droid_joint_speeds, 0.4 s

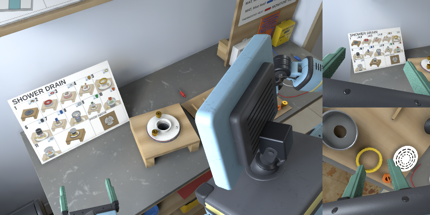R joints 134 95 -92 131 -94 97 -4, 367 -457 980, 19 -12 -97, 60 -77 21, 42. L joints 35 47 47 143 -102 71 -7, 414 373 1180, 93 -36 -7, -36 -88 -29, 110. Torso joints 388. Base. Camera 18 448 1910, 49 -43 -76, -67 -74 -1

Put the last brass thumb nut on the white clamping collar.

[0.22, 0.41, -0.33, -0.46, -0.01, 0.10, -1.45, 0.62, 0.00, 0.00, 0.00, 0.00, 0.00, 0.00, 0.00, 0.00, 0.000, 0.000, 0.000, 0.000]
